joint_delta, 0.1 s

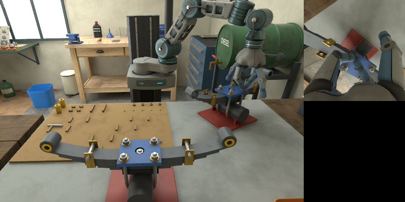R joints -61 21 31 73 0 75 112, 487 438 167, 0 0 -100, 32 -95 0, 0, tips 0 -10 154, 97 0 156, 0 9 154, -99 0 155. Torso joints 591. Base. Camera 1216 36 487, -89 1 -46, 2 100 -2

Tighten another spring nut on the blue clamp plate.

R497504501499500500528500t500526481i501500500m500463466r501500501 B500500500
